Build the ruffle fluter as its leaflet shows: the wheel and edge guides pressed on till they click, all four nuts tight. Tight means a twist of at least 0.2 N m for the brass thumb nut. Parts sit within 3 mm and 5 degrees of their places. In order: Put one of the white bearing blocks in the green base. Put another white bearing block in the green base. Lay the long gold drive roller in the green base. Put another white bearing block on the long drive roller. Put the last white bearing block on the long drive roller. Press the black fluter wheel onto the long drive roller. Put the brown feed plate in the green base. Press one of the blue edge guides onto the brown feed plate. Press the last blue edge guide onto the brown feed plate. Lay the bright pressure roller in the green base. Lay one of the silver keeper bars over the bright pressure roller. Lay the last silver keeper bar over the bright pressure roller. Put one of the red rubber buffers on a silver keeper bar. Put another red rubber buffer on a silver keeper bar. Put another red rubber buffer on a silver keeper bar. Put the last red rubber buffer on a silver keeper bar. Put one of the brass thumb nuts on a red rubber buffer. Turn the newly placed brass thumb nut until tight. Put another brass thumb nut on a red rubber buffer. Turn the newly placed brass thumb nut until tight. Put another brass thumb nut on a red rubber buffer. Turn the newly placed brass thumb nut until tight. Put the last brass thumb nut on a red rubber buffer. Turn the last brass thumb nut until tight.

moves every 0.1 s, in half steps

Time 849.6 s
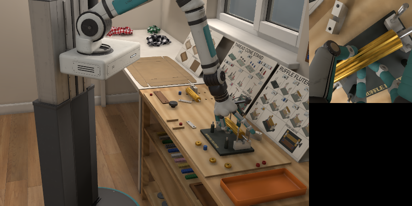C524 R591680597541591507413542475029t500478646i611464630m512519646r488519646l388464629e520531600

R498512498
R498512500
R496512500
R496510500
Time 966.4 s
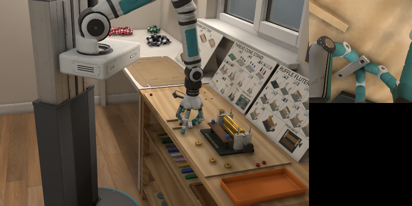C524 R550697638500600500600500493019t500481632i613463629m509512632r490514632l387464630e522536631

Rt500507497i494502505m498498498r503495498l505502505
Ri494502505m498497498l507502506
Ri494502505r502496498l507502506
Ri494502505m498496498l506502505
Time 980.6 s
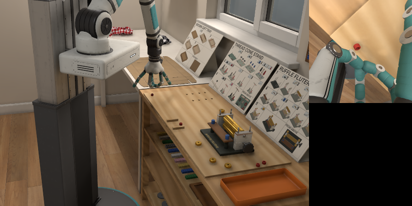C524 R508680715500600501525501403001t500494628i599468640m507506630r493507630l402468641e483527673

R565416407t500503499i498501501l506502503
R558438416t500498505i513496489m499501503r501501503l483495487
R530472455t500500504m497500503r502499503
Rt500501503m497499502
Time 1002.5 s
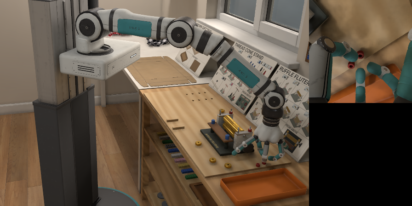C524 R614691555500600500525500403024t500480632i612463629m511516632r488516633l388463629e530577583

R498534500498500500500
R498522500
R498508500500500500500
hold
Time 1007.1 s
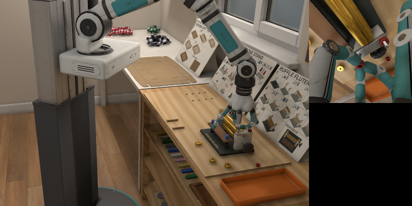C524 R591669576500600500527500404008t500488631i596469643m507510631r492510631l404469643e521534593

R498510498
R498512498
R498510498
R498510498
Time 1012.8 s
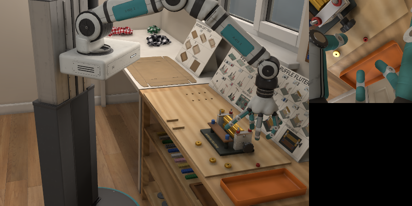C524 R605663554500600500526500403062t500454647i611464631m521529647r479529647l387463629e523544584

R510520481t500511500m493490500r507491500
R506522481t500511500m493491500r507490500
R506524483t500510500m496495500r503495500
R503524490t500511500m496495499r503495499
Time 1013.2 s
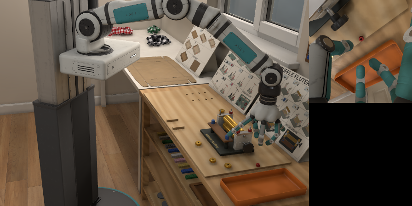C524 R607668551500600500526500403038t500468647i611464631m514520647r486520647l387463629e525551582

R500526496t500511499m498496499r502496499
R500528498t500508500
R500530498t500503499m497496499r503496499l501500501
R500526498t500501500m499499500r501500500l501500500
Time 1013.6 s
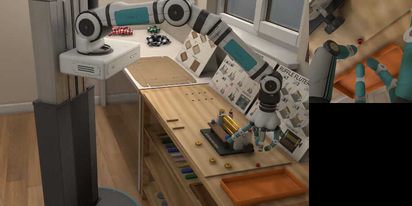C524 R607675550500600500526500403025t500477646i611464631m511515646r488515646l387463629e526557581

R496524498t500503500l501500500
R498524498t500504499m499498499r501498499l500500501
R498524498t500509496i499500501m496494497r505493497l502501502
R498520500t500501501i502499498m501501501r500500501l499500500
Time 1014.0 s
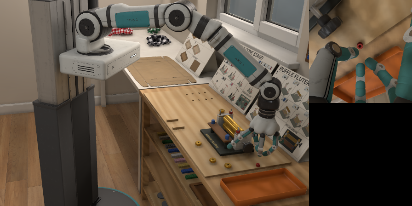C524 R607680550500600500526500403015t500483644i610464632m509512645r491512645l389464630e527561580

R496518500t500501500i502499498m500499500r500499500l500500501
R498512500t500497502i503499497m503504502r497504502l499499499
R498508498
R498506498l499500499
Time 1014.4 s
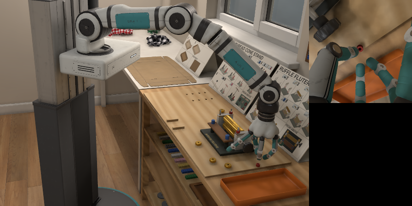C524 R607683550500600500526500403022t500481646i611464630m512516647r489515647l388463630e527564580

R496506500
R498504500
hold
hold
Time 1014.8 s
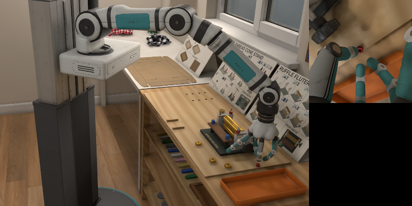C524 R607685550500600500526500403023t500481646i611464630m512516647r488516647l387464629e528565580

hold
R496504498500502500500
R496514500
R496526500
R498534500
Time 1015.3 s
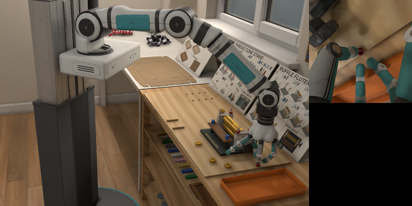C524 R607688550500600500525500403023t500481646i611464630m512516647r488516647l387464629e528568580

R496532500
R496520500
hold
R498500498
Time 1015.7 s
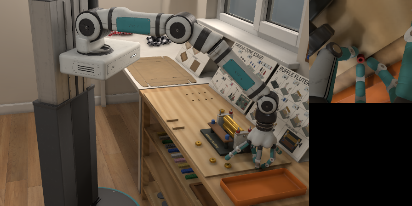C524 R607693550500600500525500403023t500481646i611464630m512516647r488516647l387464629e528572580

hold
hold
Rt500501500m499499500r501499500
Rt500505500m497496500r503496500
hold
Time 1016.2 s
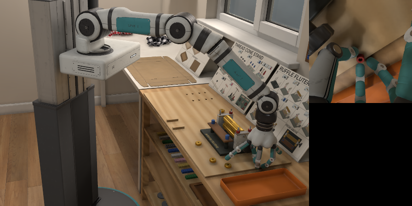C524 R607693550500600500525500403021t500482646i611464630m511515647r489514647l387464629e528572580

Rt500505500m496496500r503496500
Rt500505500m498497500r504496500
Rt500505500m500499499r504496500
Rt500502498i501500499m498496497r502498498
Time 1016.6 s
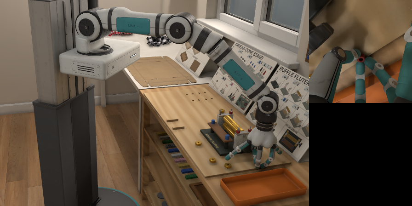C524 R607693550500600500525500403012t500487647i611464630m509513648r492511648l387464629e528572580

Rt500507495i499501501m495492495r505494495l504501504
Rt500512491i496502504m492490493r507491492l506502505
Ri494502505m492491494r506491493l506502505
Ri494502505l506502505
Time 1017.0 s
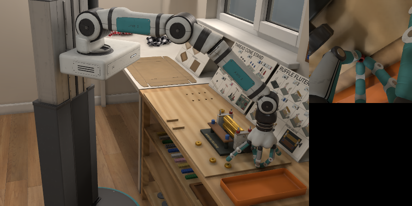C524 R607693550500600500525500403008t500489645i607466635m508510646r493509645l393465634e528572580

Ri494502504l506502505
Rt500510494i495501503l506502505
Ri496501503l506502504
Ri494502504l505501503
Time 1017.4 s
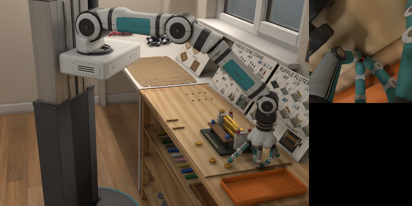C524 R607693550500600500525500403007t500489645i601467639m508510646r493509645l399467639e528572580

R498496500
R498484500i498500501l504501503
R498466500i499500501l504502503
R496442500i499500501l502501501
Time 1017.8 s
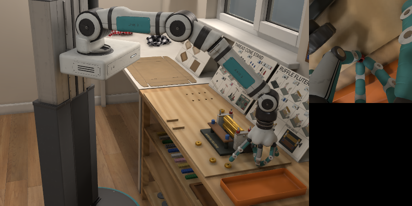C524 R607690550500600500525500403007t500489645i597468642m508510646r493509645l404469642e528569580

R494424505502502500500i499500500l498500499
R488414519502506500500i503499498l499499499
R480412540500510500500
R470414567500514500500l499500499
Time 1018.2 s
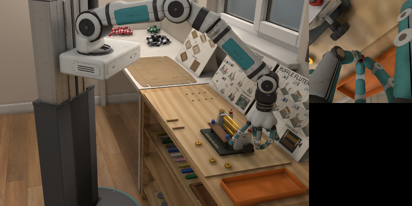C524 R605673555501600500521500402007t500489645i597468642m508510646r493509645l404469642e525551583

R461424590500518500500l501501500
R454446605500522502500
R451470611500526502500r505491494l504501502
R449488614502526502500m493492494l504501502
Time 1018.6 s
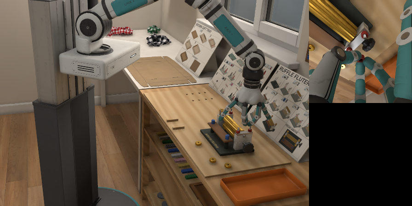C524 R596661577500600499505499400007t500489645i599468641m507510646r493509645l406470643e519532594

R449496614502526500500
R451498613502526500500l503501501
R451498613502524502500
R456500601500522502500m493492495l502501501
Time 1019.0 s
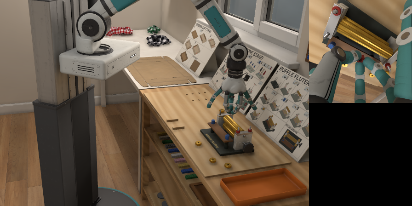C524 R585660602500600500486500401007t500489645i599468641m507510645r492509645l410471645e515523607

R462504584500518500500
R474510559502512500500
R481514534502508500500
R489510515
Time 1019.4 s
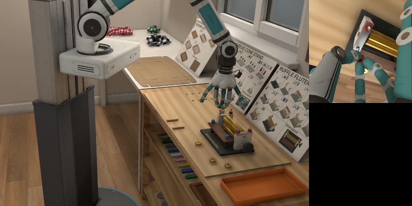C524 R580663616500600500475500403007t500489645i599468641m507510646r492509645l411471645e514521614

hold
hold
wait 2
R500500498
R500502498500500502500
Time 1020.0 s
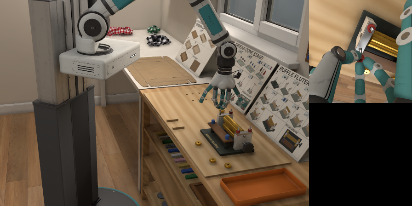C524 R579663617500600500475500403007t500489645i599468641m507510646r492509645l411471645e514522614

R498504498
R496504500
R496506500
R498508498
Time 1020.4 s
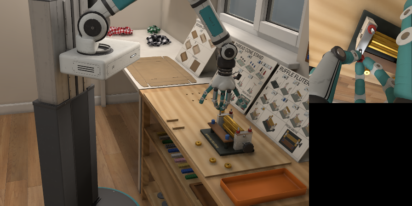C524 R579665617499600500475500403007t500489645i599468641m507510646r492509645l411471645e515523614

R498508498
R498510498
R498510500
R498508500
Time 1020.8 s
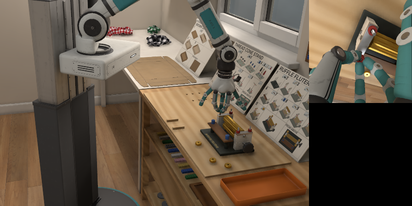C524 R579667617499600500475500403008t500489645i599468641m507510646r492509645l411471645e516525614

R498508500
R498508498
R498508498t499511494m493491494r507492495
R498508498
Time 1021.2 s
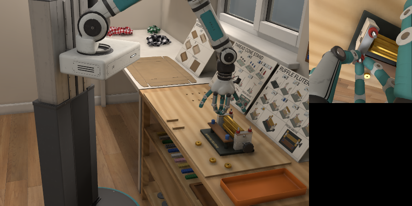C524 R579670617499600500475500403009t500488645i599468641m507511646r491509645l411471645e517526614

R498508498
R498506500
hold
hold
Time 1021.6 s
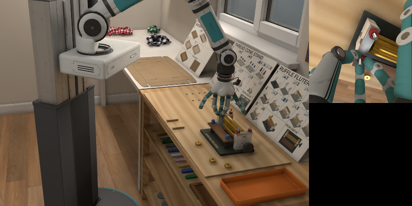C524 R579671617499600500475500403009t500488646i599468641m507511646r491509646l411471645e518527614

Rt499509495m495493495r506494495
Rt500503498m498498498r502498498
Rt500499500m500501500r500501500
hold
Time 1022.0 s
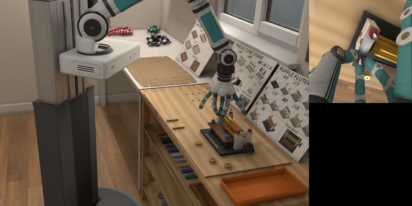C524 R579671617499600500475500403011t500487646i599468641m508512647r491510646l411471645e518527614

Rt500499500m501500500r500501500
R496498498m501501500r499501500
R496492498t500497500m502503500r498503501
R498480498t500493500i505499497m504506500r496506501l492497496
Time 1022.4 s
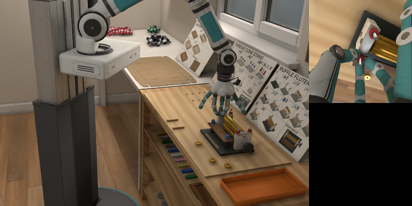C524 R579671617499600500475500403014t500485646i599468641m509513647r490511646l411471645e518527614

R498462498i509497493m503505500r497505500l485495491
R498452500i509497493m502503500r499504500l485495491
R498460500i509497493m501501500l487496491
R496474498l490497492
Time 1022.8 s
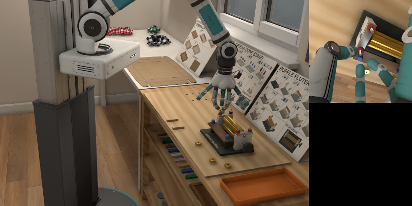C524 R579663617500600500475500403026t500479646i608465633m512517647r488516646l394466635e514521614

R498486498i504499496
Rl496499496
Ri504499496
Ri504499496l498499497
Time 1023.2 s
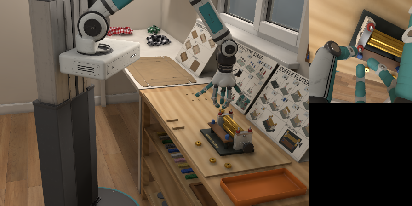C524 R579661617499600500475500403026t500479646i609465632m512517646r488517646l390465632e513521614

Rt500500501i502499498
Rt500490504i498500501m506508503r494508503l500499499
Rt500468507i490503507m519526507r481526507l508502506
Rt500450504i482506511m532543504r468544504l517506511
Rt500447497i483506509m534545497r466546497l517506510
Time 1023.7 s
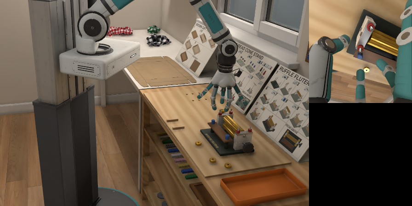C524 R579661617499600500475500403086t500447653i597468642m529541654r471541654l402468641e513521614

Rt500463493m524532493r477532493l511504505
Rt500481494i494502501m512516494l506502501
Rl502501500
Rt500497499
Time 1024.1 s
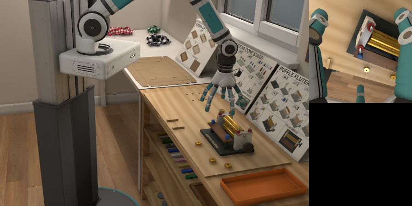C524 R579661617499600500475500403158t500411647i585472647m553572647r448572647l414472647e513521614

Rt500499500
R498496500500498500500t500506500i498501500m499499500r501499500l502500500
R498492504500494500500t500511500i495502500m497496500r503496500l505501500
R499488510500492500500t500512500i492502500m495494500r505493500l508502500
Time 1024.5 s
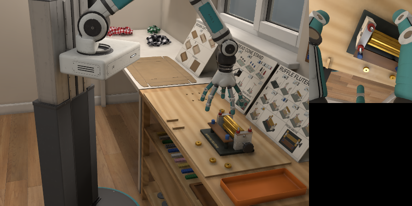C524 R580661617499600500477500403156t500416647i582473647m551570647r449570647l417473647e513520614

R499484512500490500500t500510500i491503500m494492500r506492500l509503500
R501484514500488500500t500507500i491503500m494492500r506492500l510503500
R504490524500480500500t500505500i490503500m494492500r506492500l510503500
R505496534500472500500t500503500i490503500m494492500r506491500l510504500
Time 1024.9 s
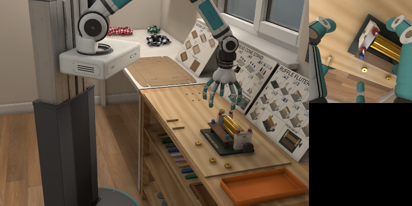C524 R580658621499600500488500401132t500427647i571477647m544560647r457560647l429477647e512520616

R506498540500468500500t500504500i490503500m494492500r506491500l510504500
R508496539502468498500t500505500i490503500m494492500r506491500l510504500
R508498543502464498500t500507500i489504500m494492500r507491500l511503500
R509502547500460500500t500508500i489504500m494491500r507491500l511503500
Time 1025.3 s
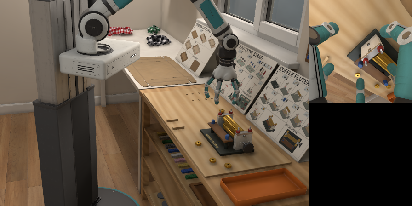C524 R583658630500600500513500401111t500433647i558481647m537551647r464549647l441481647e513521620

R509504551500460500500t500508500i489504500m494491500r507491500l511503500
R509504551500460500500t500508500i489503500m493491500r507491500l511504500
R509512549500460500500t500508500i489503500m493491500r507491500l511504500
R509524549502458500500t500509500i489503500m493491500r507490500l511504500
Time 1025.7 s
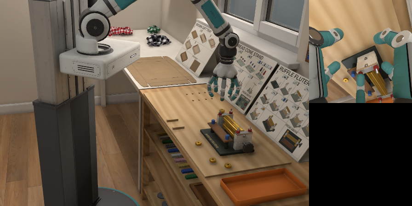C524 R585660642499600499543500410086t500444647i545485647m529540647r472538647l455485647e515525626

R509528549502458500500t500509500i489504500m493491500r507490500l511503500
R509528551500460498500t500510500i489504500m493490500r507490500l511503500
R509532549500460498500t500511500i494502500m496495500r503495500l506502500
R509536549502460500500t500511500i495502500m496495500r502496500l505502500
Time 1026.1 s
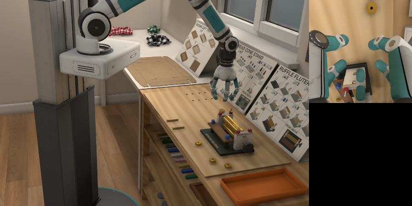C524 R588667653500600499569500427060t500456647i533489647m521529647r480528647l467489647e518532633

R509538549502460500500t500511500
R509538549502460498500t500502499i495502498m497495498r503496498l505502498
R508538543500464498500t500506498i490503496m493490496r507491496l511503496
R506536538500470500500t500503500i501500500m500499500r500501500l500499500
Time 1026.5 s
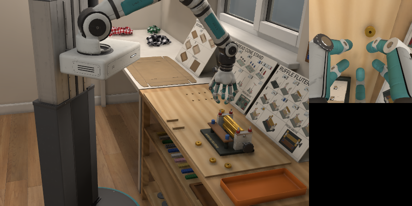C524 R590676664500600499587500451046t500465646i527491645m517524646r483523645l473491645e522541639

R505536534502472500500t500503499i498500499m499498499r501499499l502501499
R505534532502474498500t500507498i493502497m496494497r504495497l507502497
R502526522500482498500t500500501i503499501m502503501r498503501l496499501
R501516512500490500500
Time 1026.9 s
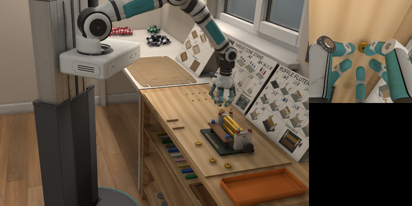C524 R592684670500600500595500467036t500471645i523492644m515520644r485520644l477492644e523550643

R501510508502492500500
R499510506502494500500
R498506504
hold
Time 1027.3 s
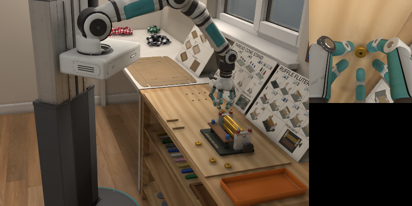C524 R592686672500600500596500471047t500468647i530490646m519525646r481526646l470490646e524552643

hold
hold
hold
R500510498t500502500i499500500m499499500r501499500l501500500
R500522498t500505500i496501500m497496500r503496500l504501500
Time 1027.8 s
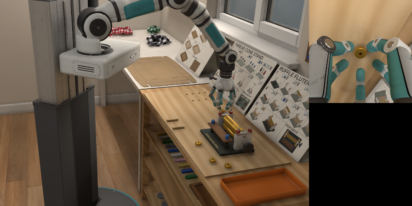C524 R592687672500600500596500471047t500468647i530490646m518525647r481526646l470490646e524553644

R498528498498500498500t500505500
R500524498t500505500i496501500m497496500r503496500l504502500
R498514498t500505500i496502500m497496500r503496500l504502500
Rt500505500i496502500m497496500r503496500l504502500
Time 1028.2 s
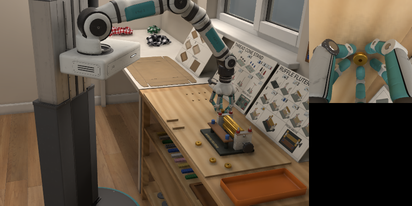C524 R592693672500600499596500471035t500475647i525492646m515521647r485521646l474492646e525557644

Rt500505500i496502500m497496500r503496500l504501500
Rt500505500i496501500m497496500r503496500l504501500
Rt500505500i495501500m497496500r503496500l504501500
Rt500505500i495501500m497496500r503496500l504501500
